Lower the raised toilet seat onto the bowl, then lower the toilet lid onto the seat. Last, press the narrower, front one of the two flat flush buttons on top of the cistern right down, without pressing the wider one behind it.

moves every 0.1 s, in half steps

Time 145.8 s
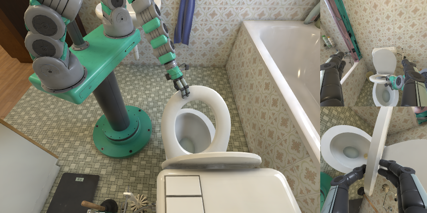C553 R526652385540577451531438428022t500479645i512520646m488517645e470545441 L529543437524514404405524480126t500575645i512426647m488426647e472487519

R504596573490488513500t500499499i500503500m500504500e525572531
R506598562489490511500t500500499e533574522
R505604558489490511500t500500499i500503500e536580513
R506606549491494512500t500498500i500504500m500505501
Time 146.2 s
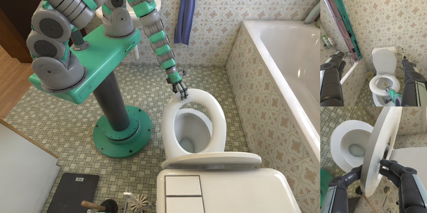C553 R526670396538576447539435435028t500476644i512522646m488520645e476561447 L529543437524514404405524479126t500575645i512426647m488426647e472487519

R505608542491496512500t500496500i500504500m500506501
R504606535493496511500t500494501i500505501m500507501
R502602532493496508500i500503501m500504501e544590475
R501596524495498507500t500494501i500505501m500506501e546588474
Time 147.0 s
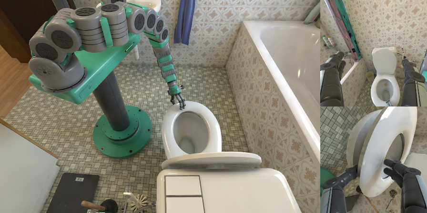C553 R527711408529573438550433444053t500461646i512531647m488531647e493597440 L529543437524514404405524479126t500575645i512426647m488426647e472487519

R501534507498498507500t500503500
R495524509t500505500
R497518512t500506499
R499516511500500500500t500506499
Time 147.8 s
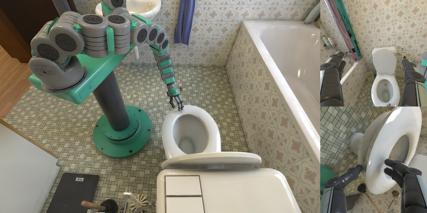C553 R524719413527573437552434446048t500467645i512533647m488532647e494608439 L529543437524514404405524480126t500575645i512426647m488426647e472487519

hold
Rt500499501
Rt500497501
Rt500498501i500499500m500499500
R500496503503502498500
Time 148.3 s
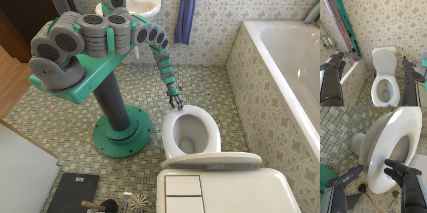C553 R524719413527573437552434445048t500467646i512532647m488532647e493608440 L529543437524514404405524480126t500575645i512426647m488426647e472487519

R497488505506506495500
R494468505509510493500
R490446497514512489500
R490430487514514489500
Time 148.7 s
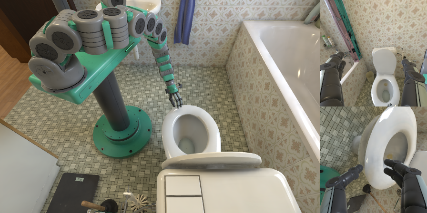C553 R523711414529576442543436437047t500467646i512532647m488531647e491599441 L529543437524514404405524480126t500575645i512426647m488426647e472487519

R496424475513514490500
R495424468511512491500t500502500i500498500m500498500
R493422459509510493500t500506500i500495500m500495500
R494418451508510494500i500495500m500495500
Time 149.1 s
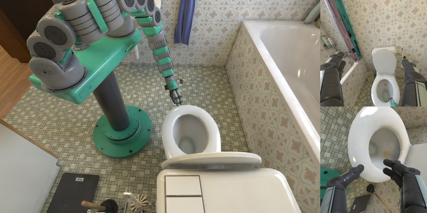C553 R522697408529579446535439429043t500469646i512530647m488529647e484581443 L529543437524514404405524480126t500575645i512426647m488426647e472487519

R495412445508510494500t500505500i500495500m500495500
R494408438508510494500t500506498i500496499m500496499
R494406431508510494500t500502500i500498500m500498500
R493408427508510494500
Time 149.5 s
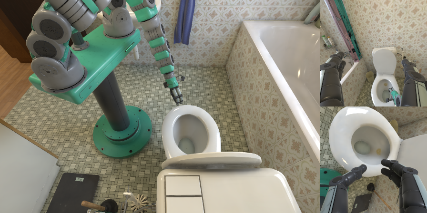C553 R521679395530581450528442423032t500476645i512525646m488524646e478565444 L529543437524514404405524480126t500575645i512426647m488426647e472487519

R493408424506510495500
R494410421506510495500
R494414418506508495500
R497416418505508493500
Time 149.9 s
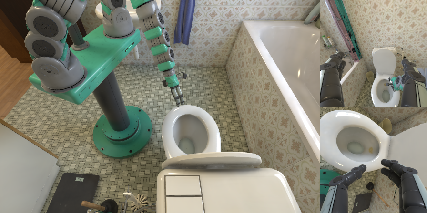C553 R520660379531583453520446418033t500475646i512525647m488524647e477549437 L529543437524514404405524480126t500575645i512426647m488426647e472487519

R496420414505508493500
R497418413505508493500
R495422410506508495500
R496422411506508495500
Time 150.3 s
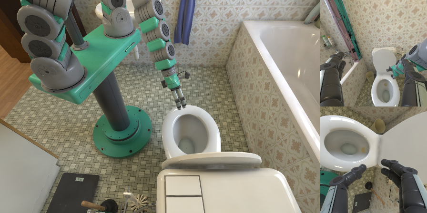C553 R519642359532584456513450415033t500475646i512525647m488524647e477533423 L529543437524514404405524480126t500575645i512426647m488426647e472487519

R495426407505508493500
R497428406507508492500
R497432403507508492500
R497432403507508492500e493432398
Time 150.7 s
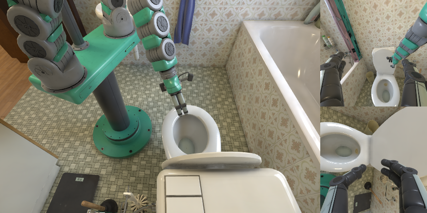C553 R518627340534585459506454411033t500475646i512525647m488524647e477517402 L529543437524514404405524480126t500575645i512426647m488426647e472487519

R497436400507506492500e490436393
R499438399507508492500e487434383
R498444394508508491500e484438373
R498448394508510491500e477442365
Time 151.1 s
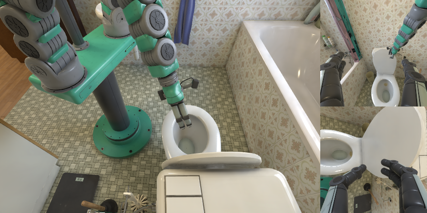C553 R518615319536585462499460408033t500475646i512525647m488524647e475503377 L529543437524514404405524480126t500575645i512426647m488426647e472487519

R498454392511510491500e470450358
R501464392513512490500e465460352
R504472389513512487500e461474350
R506486401512514486500
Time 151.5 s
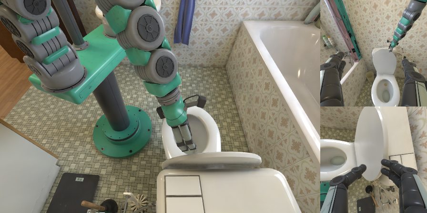C553 R518608297539586467489469406033t500475646i512525647m488524647e467494344 L529543437524514404405524479126t500575645i512426647m488426647e472487519

R506500427511514489500
R510506454510510490500
R507506477507506492500
R504504492
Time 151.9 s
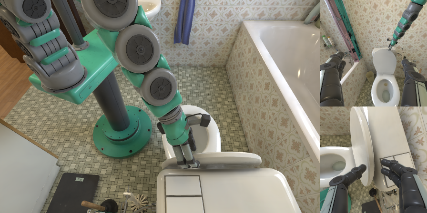C553 R519609288542586470481476405033t500475646i512525647m488524647e463495328 L529543437524514404405524480126t500575645i512426647m488426647e472487519

R502502499500502497500
hold
hold
hold
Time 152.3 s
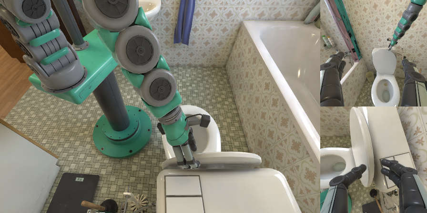C553 R520609288543585470480476405033t500475646i512525647m488524647e464495329 L529543437524514404405524480126t500575645i512426647m488426647e472487519

R504512502
R511522504
R518532506
R521532507
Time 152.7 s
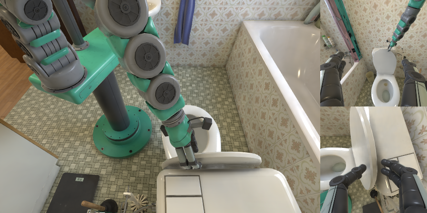C553 R522613289542585470480476405033t500475646i512525647m488524647e469499332 L529543437524514404405524480126t500575645i512426647m488426647e472487519

R517528505
R509518505t500501500i500499500m500499500
R504508515497498500500
R501500530497496500500t500503500i500497500m500497500
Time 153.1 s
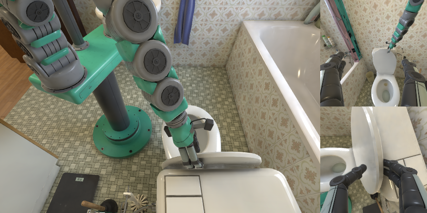C553 R524617292543585469481475405032t500476646i512525647m488525647e474503337 L529543437524514404405524480126t500575645i512426647m488426647e472487519

R501496550496494501500t500503499
R502496567493492501500t500507497i500494498m500494498
R503498584491490502500t500514495i500489496m500488496e517518632
R503502597490486503500t500519492i500484494m500483494e510526645
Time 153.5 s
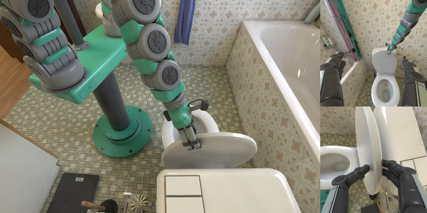C553 R524616304544583467485471406019t500483643i512520645m488520646e477505357 L529543437524514404405524480126t500575645i512426647m488426647e472487519

R500508607487484506500i500486495e501532647
R501512611487484506500t500510496i500489497m500490497e494534645
R501520614488484507500t500510497i500490498m500491498
R502526613486484508500i500491498m500492498
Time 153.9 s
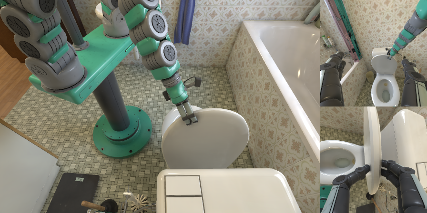C553 R524618328546581463498460408016t500485643i512518645m488517645e476513388 L529543437524514404405524480126t500575645i512426647m488426647e472487519

R502534613486482508500t500510496i500492498m500493498
R503540610486482511500t500508497i500493499m500495499
R503546607486482511500t500507498i500494499m500496500
R503550604484484512500t500505498i500495499m500498500
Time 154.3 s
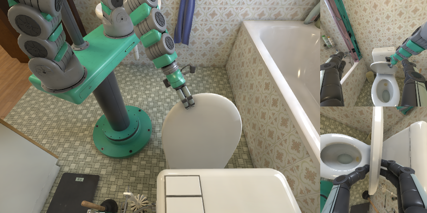C553 R525626350546579460511450414016t500484644i512519646m488516645e472523413 L529543437524514404405524480126t500575645i512426647m488426647e472487519

R503556600486484514500t500503499i500496499m500499500
R503564600486484514500t500502499i500497499m500501500
R503570594486484514500t500501500i500499500m500501500
R504574592487486513500t500501500i500501500
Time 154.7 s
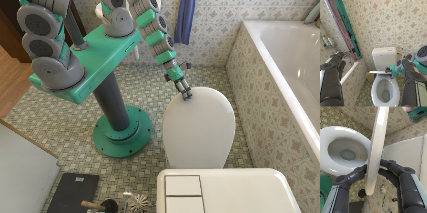C553 R525638370544578456525442422019t500482645i512520646m488517645e469534431 L529543437524514404405524480126t500575645i512426647m488426647e472487519

R503578584487486513500t500501500
R503582582487488513500
R503588574486490514500t500500499i500501500m500501500
R502590570488490514500t500499499i500502500m500503500e528562532
